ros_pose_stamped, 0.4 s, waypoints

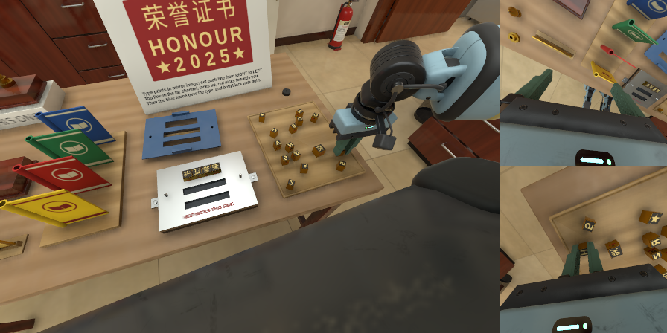R 396 -346 30, 0 0 -100, 16 99 0, 15. L 450 350 233, 0 0 -100, 20 -98 0, 110. Base. Head -20 58. Camera 202 -24 421, 49 -18 -85, -35 -94 0
right_pose: {position: {x: 0.3965, y: -0.3455, z: 0.0299}, orientation: {x: 0.081, y: 0.997, z: -0.001, w: 0.002}}
right_gripper: {position: 0.0153}
left_pose: {position: {x: 0.4499, y: 0.3499, z: 0.2331}, orientation: {x: -0.995, y: -0.101, z: -0.001, w: 0.002}}
left_gripper: {position: 0.1100}
base: {forward: 0.0000, left: 0.0000, turn_left: 0.000}
head: {pan: -0.353, tilt: 1.015}

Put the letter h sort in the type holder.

right_pose: {position: {x: 0.3969, y: -0.3401, z: 0.0618}, orientation: {x: 0.088, y: 0.996, z: -0.001, w: 0.003}}
right_gripper: {position: 0.0106}
left_pose: {position: {x: 0.4503, y: 0.3491, z: 0.2330}, orientation: {x: -0.995, y: -0.095, z: 0.000, w: 0.001}}
head: {pan: -0.352, tilt: 1.014}
